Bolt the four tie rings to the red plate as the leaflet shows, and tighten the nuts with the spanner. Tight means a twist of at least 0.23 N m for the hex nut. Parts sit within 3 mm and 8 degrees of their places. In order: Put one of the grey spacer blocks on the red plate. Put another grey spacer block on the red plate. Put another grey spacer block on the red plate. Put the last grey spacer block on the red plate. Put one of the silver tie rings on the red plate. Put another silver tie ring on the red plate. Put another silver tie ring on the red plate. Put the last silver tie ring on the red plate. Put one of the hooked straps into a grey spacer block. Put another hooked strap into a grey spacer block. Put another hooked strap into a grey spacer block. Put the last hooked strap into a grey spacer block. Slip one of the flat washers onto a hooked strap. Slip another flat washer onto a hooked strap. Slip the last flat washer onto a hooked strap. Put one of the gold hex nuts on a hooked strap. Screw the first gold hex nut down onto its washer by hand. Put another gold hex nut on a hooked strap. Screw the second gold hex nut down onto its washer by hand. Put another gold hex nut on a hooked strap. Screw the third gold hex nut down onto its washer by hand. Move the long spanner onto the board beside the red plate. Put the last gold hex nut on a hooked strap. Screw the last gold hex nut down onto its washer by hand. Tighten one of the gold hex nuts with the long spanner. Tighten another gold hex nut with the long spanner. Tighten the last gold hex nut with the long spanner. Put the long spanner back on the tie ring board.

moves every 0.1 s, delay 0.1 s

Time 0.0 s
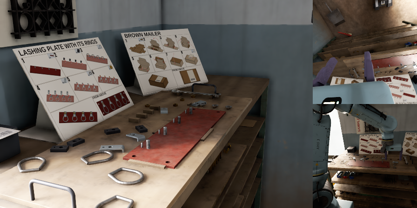C516 R620531504499600500456500410072e638449431

hold
B505500500
B518500500
B533500500
B543500500
B542500500
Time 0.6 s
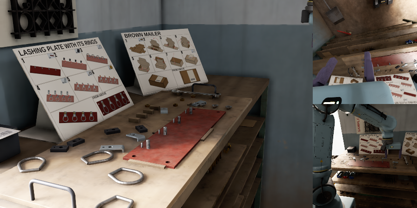C516 R609531510499600500456500410072e627449436

B532500500
hold
hold
hold
hold
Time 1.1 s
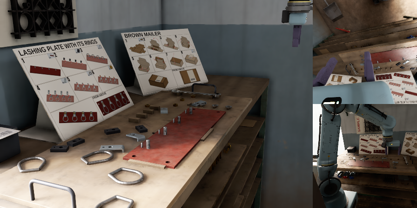C516 R602531513499600500456500410072e620449440

hold
hold
R493502499500504499476
R484504497499509499500
R471508495499516498500
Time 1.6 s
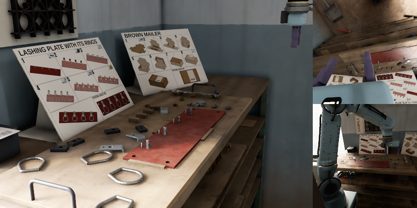C516 R599532512500600500450500413060e619450440

R460512493498523497500
R450515491497528496500
R445516491496531496500
R443516491496532497500
R444516491496533497500
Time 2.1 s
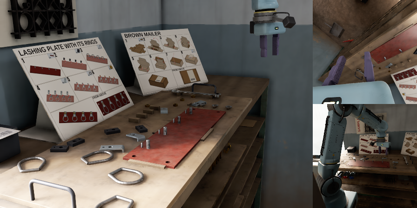C516 R572539509504600492414500449048e605454448

R444516490495533498500
R442517490495533499500
R443517491495534500500
R443517491495534500500
R444517491494534501500
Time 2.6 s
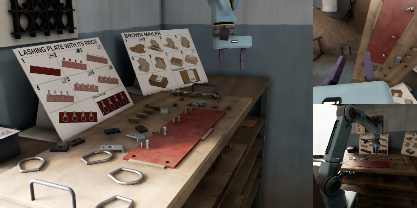C516 R541548504498598481400500510048e587464455

R443517490494535502500
R442518490495536503500
R443518490496535504500
R444517491496535504500
R443517490496536505500
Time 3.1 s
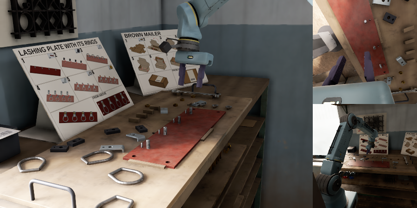C516 R513557500482596478423500564048e573473456

R442517489497536506500
R443517490498536506500
R444517490499535507500
R444517489499535507500
R445516489500535507500
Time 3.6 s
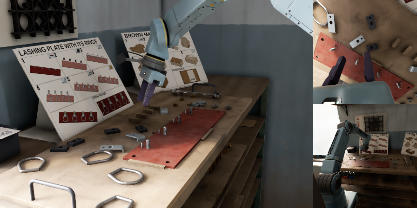C516 R479567494460592494486501599048e553486446

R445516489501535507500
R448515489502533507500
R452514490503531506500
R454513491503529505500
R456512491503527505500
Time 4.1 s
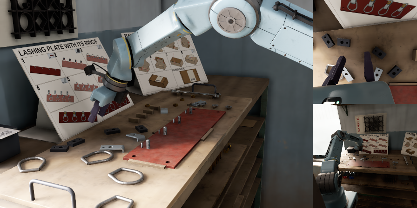C516 R451576488456587521544500590048e535508428

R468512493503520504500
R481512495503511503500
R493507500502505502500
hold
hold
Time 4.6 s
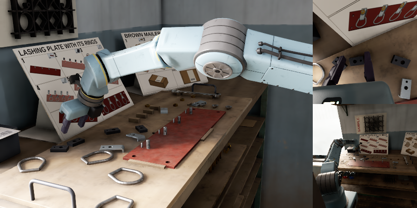C516 R442581486459585533562500579048e529522424

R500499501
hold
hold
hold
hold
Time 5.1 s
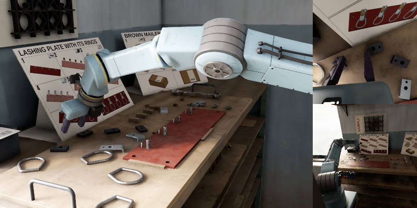C516 R442581486458585533562500579048e529522424

hold
hold
R502499509499499498505
R505498519497497496500
R508498529496496494500
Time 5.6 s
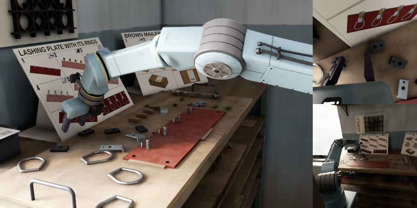C516 R443580490460587530560500580053e530523429

R508498532496495494500
R506502525496496495500
R504505515
R501505505499499499500
hold
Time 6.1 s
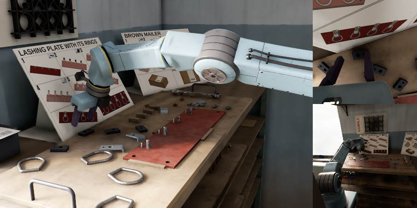C516 R446581500465591524555500583053e532529444

hold
hold
R500500499
hold
hold
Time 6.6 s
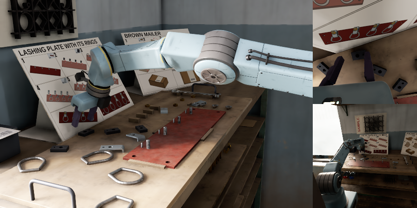C516 R446581500465591523555500583053e532529444

hold
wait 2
R502506500
R504512501
R503514500
R502513501
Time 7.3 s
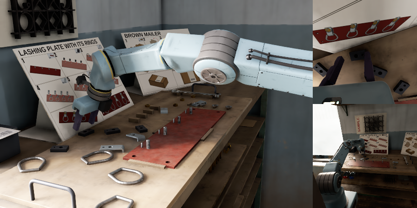C516 R447585501465591523555500583053e531529442

R500510500
R500507500
R500504500
hold
hold
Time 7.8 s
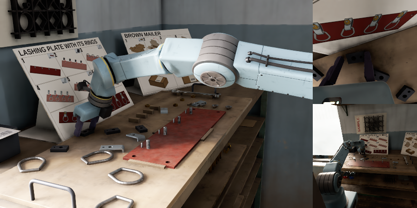C516 R447589501465591523555500583053e531530442

R501500500500500500460
R500500500500500500460
R500500500500500500460
R500500501500500500460
R500500500500500500490
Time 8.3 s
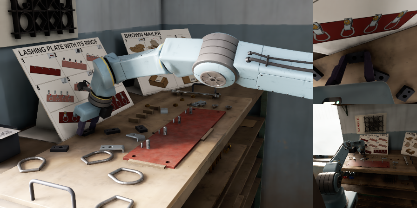C516 R447588501465591523555500583043e531530442

R500500500500500500490
R500500500500500500490
hold
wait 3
R500489500
R503478502500498500500
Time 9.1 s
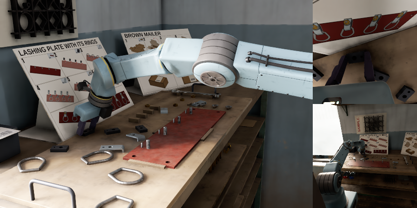C516 R447587501465591523555500583042e531530442

R515471510500490500500
R529474519500481500500
R539483524499475500500
R542493525499473499500
R544499527499471499500
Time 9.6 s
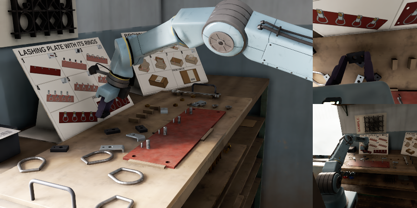C516 R462577510459591510524500597042e540510449

R546499528499469499500
R548500529499468500500
R550500531499466500500
R552500531499466499500
R553499531499466499500
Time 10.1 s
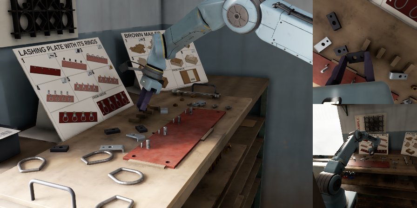C516 R489576525461591485464500593042e556503471

R553500531499465500500
R553500532499465500500
R551501529500467499500
R546501526500470499500
R535503520499478499500
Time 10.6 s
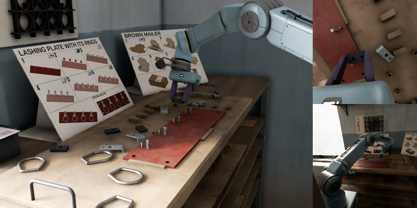C516 R516576539476591465417499555042e570511489

R522506512499487500500
R510506505500493500500
hold
hold
hold
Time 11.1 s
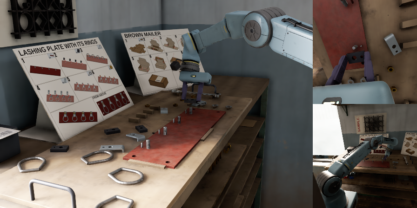C516 R522578543481591462410500544042e572516493

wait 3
R498500494
R496501489
R496503487
R497505490
R498507494
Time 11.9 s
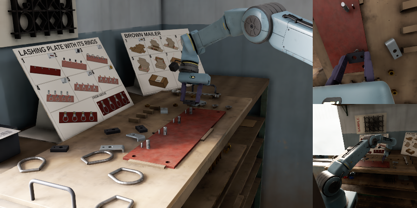C516 R521579539481591462410500544042e571511490

R499509498
R500510500
R500509500
R500509500
R500509500
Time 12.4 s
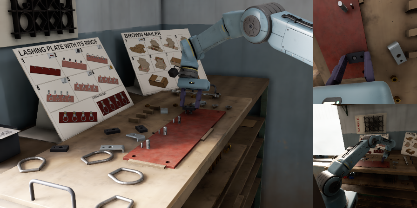C516 R520584538481591462410500544042e570513491

R500507500
R500505500
hold
hold
hold
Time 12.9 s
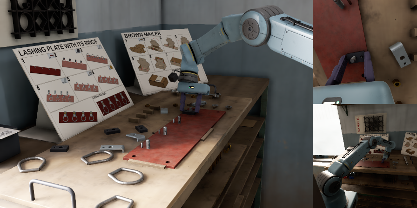C516 R520587538481591462410500544042e570514491

R500500500500500500510
R500500500500500500508
hold
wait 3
R499499500
R498496501
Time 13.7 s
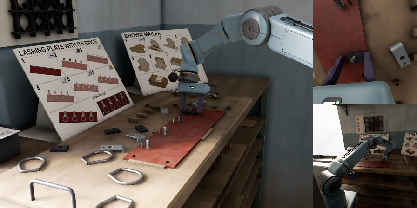C516 R520587538481591462410500544051e570514491

R497488500500501500500
R494482497501502500484
R480483488501507500500
R465489479500511500500
R456495473500514500500
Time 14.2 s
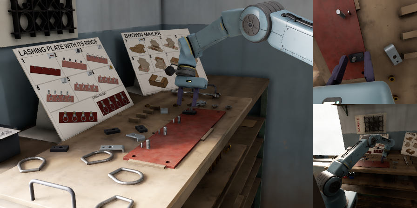C516 R514580534478591464414499551034e566510486

R454498472500516500500
R452499470500516500500
R452500471500515500500
R452500471500516500500
R452500470500516501500
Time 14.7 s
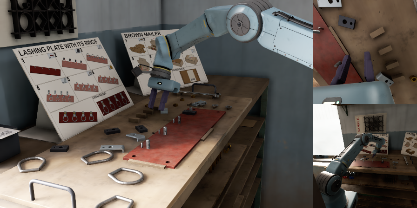C516 R488579520470591471432500573035e554511474

R453500471501515501500
R454501472501515500500
R456501474500515500500
R462502477500513501500
R476504485501508501500
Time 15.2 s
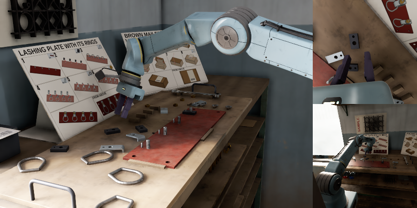C516 R463579505463591481455501589035e543519463

R488507492500504500500
R496506499500501500500
hold
hold
hold
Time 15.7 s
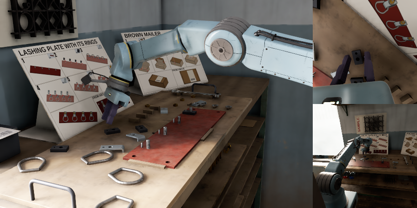C516 R458581502462591483460500592035e541522462

R500500500
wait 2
R505503497
R510507495
R509509495
R506511498
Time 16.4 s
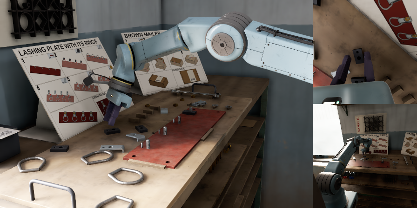C516 R460583500461591483460500592035e542517460

R502511499
R501510499
R500508500
R500506500
R500504500
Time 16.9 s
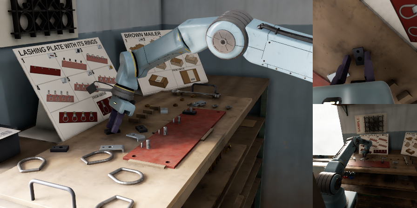C516 R461588500462591483460500592035e542518460

hold
hold
R500500500500500500465
hold
hold
hold
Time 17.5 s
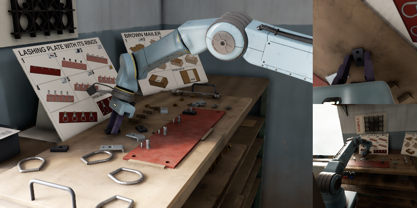C516 R461589500462591483460500592025e542518460

hold
hold
hold
hold
R500489501
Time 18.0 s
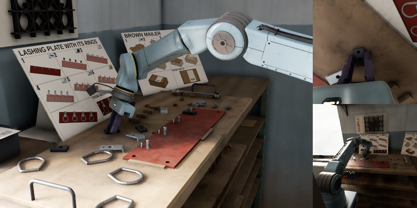C516 R461589500462591483460500592024e542518460

R502479501500501500500
R515473503500507500500
R529475505500513500500
R539481507500517500500
R545491507500520500500
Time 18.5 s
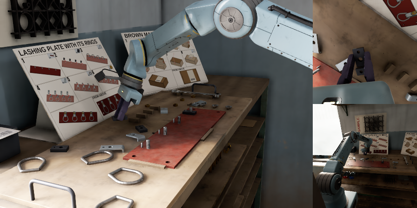C516 R472578502459591490476500597024e548500456

R549498508500523500500
R553499509500524500500
R554500509500525499500
R555500509500525499500
R551499508500524500500
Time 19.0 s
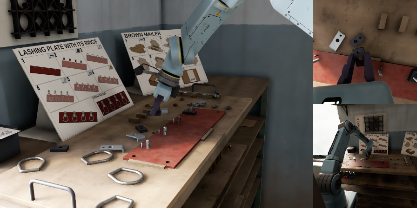C516 R500577506459591509521500598024e559481449

R546500507500521500500
R534503505500515499500
R519506502500509499500
R508506501
R502502500500501500500
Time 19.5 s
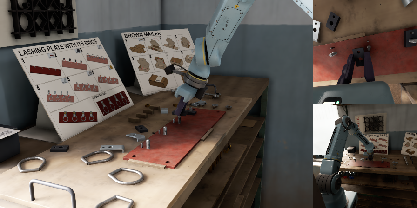C516 R516579508463591519544500590024e563476447

hold
R500500500
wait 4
R498500507
R496501513
R496503515
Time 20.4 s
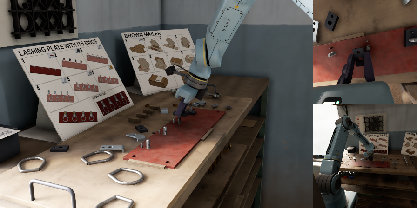C516 R515579510462591519544500590024e563477449

R496503513
R497505509499500500500
R498508505
R500509501
R500510500
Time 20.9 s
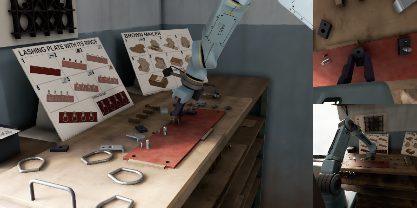C516 R514582515463591518544501590024e561481452

R500510500
R500510500
R500508499
R500506500
R500503500
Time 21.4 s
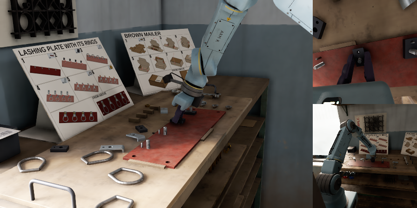C516 R514587515463591518544501590024e560483455

hold
hold
R500500500500500500510
R500500500500500500509
hold
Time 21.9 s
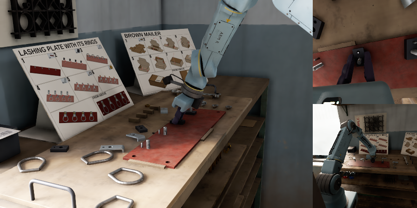C516 R514588515463591518544501590031e560483455

hold
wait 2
R501499501
R501496502
R499487501
R494479497501499500503
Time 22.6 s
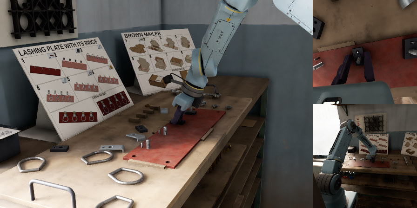C516 R514585515463591518544501590033e560482454

R477480487501497502503
R458487478501495503500
R448495472502493504500
R445499470502492505500
R445500470502492505500
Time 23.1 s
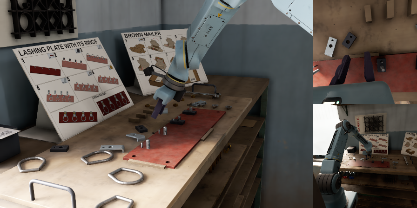C516 R493579504456588516535500594036e554484445

R445500469502492504500
R445500469501493505500
R445500470501493505500
R445500470501492505500
R445500469501492505500
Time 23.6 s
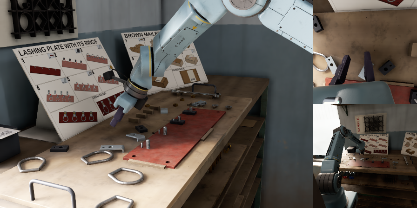C516 R462579488447584511521500598036e543495437

R445500470501492505500
R445500471501492505500
R448500472501493505500
R454501475501494505500
R468504483500496504500
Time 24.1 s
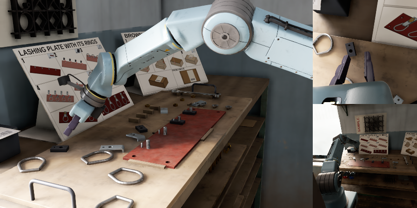C516 R434579473439579505508500600036e533515432

R482507491500497502500
R493505498
hold
hold
hold
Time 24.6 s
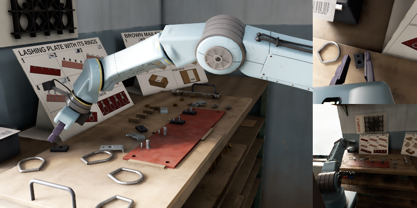C516 R429581471438578503505500600036e531521433

hold
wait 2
R504503497
R507506494
R506509493
R504512496500499500500
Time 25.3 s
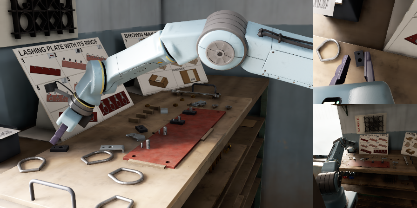C516 R431583469437578504505500600036e531518431

R502512498
R501510500
R500508500
R500506500
hold
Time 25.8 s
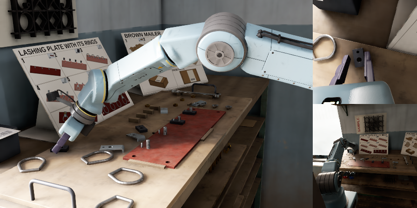C516 R431588468437578503504500600036e531519432

hold
R500500500500500500464
hold
hold
hold
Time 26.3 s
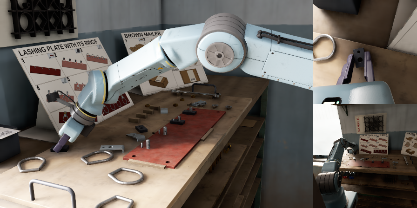C516 R431589468437578503504500600024e531520432

hold
hold
hold
hold
R500489500
R503478501500501500500
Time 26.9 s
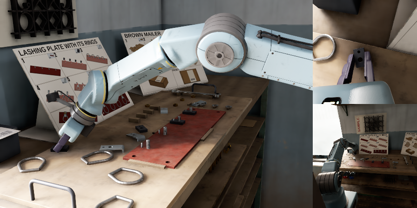C516 R431587468437578503504500600024e531519432

R519471504500503500500
R536473508500506500500
R548482510500508500500
R553494511499508500500
R557500512499509500500
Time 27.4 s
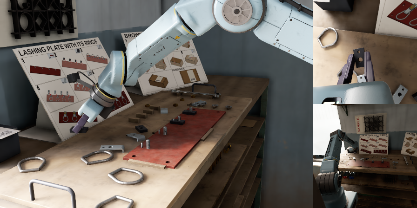C516 R451577472437577510515500599024e542495431

R557500513500509500500
R544500509500507499500
R528501507500505499500
R519501503500503500500
R519500504500503500500e516491519
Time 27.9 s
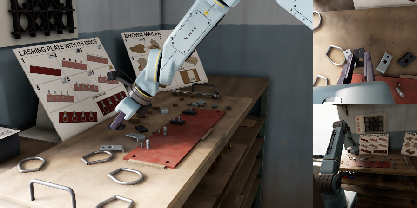C516 R470577476439578517526500597024e554482440

R520500504499503499500e507491497
R518501502500503499500e500493482
R526501505500504500500e499491474
R539500509500506500500
R547498510500508500500
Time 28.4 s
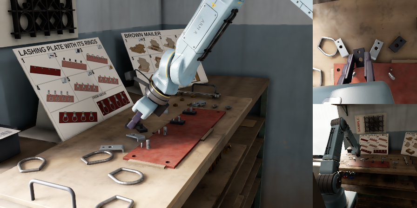C516 R485577479441578521534500594024e558476435

R550500511500508500500
R544501510500507500500
R529505506500505500500
R515507503500503500500
hold
